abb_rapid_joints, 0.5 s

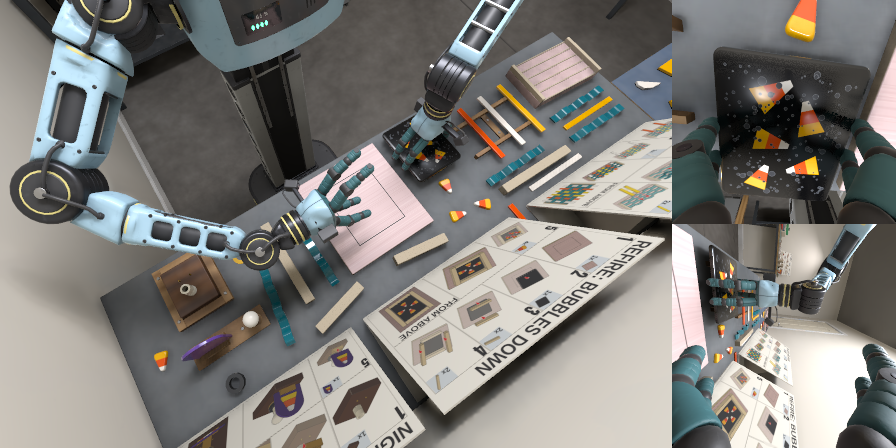R joints 53 56 -81 102 -7 44 59, 427 -29 185, 0 100 0, -12 0 99, 112, tips 19 -82 121, 19 82 121, -19 82 121, -19 -81 121. L joints 87 59 -115 124 -108 68 -14, 361 201 30, 0 -2 -100, 12 -99 2, 112, tips 19 72 127, 19 -70 128, -19 -74 126, -19 69 129. Torso joints 782. Base. Camera 616 -210 739, -27 16 -95, 55 84 -1
T_ROB_R: MoveAbsJ [52.9,55.8,-81.1,102.1,-7.3,44.1,58.7], vmax, fine, tool0;
T_ROB_R: g_MoveTo 111.7;
T_ROB_R: Set_thumb [18.6,-81.6,121.0];
T_ROB_R: Set_index [18.6,81.6,121.2];
T_ROB_R: Set_middle [-18.6,81.6,121.3];
T_ROB_R: Set_ring [-18.6,-81.3,121.1];
T_ROB_L: MoveAbsJ [87.1,58.8,-114.9,124.5,-107.6,67.6,-13.9], vmax, fine, tool0;
T_ROB_L: g_MoveTo 111.7;
T_ROB_L: Set_thumb [18.5,72.4,126.8];
T_ROB_L: Set_index [18.6,-70.3,128.3];
T_ROB_L: Set_middle [-18.6,-74.1,125.8];
T_ROB_L: Set_ring [-18.6,68.5,129.4];
Set_torso [781.5];
Set_base [0.0,0.0,0.0];

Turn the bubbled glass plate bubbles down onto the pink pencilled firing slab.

T_ROB_R: MoveAbsJ [52.9,55.9,-81.1,102.2,-7.3,44.0,58.7], vmax, fine, tool0;
T_ROB_R: Set_thumb [18.6,-81.7,121.0];
T_ROB_R: Set_index [18.6,81.8,121.6];
T_ROB_R: Set_middle [-18.6,81.8,121.6];
T_ROB_R: Set_ring [-18.6,-81.1,121.4];
T_ROB_L: MoveAbsJ [86.4,74.7,-111.1,125.7,-91.9,55.4,-35.9], vmax, fine, tool0;
T_ROB_L: Set_thumb [18.5,61.3,131.1];
T_ROB_L: Set_index [18.6,-46.4,134.9];
T_ROB_L: Set_middle [-18.6,-54.6,132.4];
T_ROB_L: Set_ring [-18.6,45.7,135.1];
Set_base [0.0,0.1,0.0];
